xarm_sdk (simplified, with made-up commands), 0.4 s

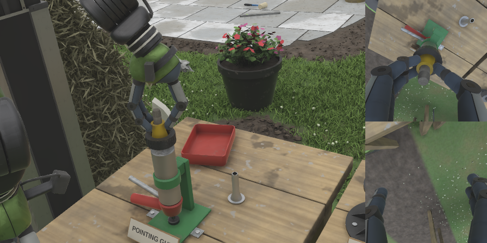R 611 -400 225, 8 -2 -100, 98 -20 8, 126, tips 0 -75 146, 12 74 147, -12 74 147. L 520 -53 259, -6 -4 -100, 87 49 -7, 19, tips 0 19 147, 12 -17 147, -12 -18 148. Camera 1039 -525 640, -61 63 -48, 75 65 -11
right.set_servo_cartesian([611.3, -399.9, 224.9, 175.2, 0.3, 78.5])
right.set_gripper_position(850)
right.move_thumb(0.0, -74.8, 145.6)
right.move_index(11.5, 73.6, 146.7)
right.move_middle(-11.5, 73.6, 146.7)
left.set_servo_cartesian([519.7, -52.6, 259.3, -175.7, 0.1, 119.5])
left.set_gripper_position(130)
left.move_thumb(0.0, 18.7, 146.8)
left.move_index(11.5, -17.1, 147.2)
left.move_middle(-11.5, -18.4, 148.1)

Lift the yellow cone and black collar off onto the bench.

right.set_servo_cartesian([611.2, -399.6, 225.0, 175.2, 0.4, 78.5])
left.set_servo_cartesian([519.6, -52.4, 259.0, -175.7, 0.1, 119.5])
left.set_gripper_position(9)
left.move_thumb(0.0, -7.9, 131.7)
left.move_index(11.5, 1.1, 138.2)
left.move_middle(-11.5, 4.5, 137.1)
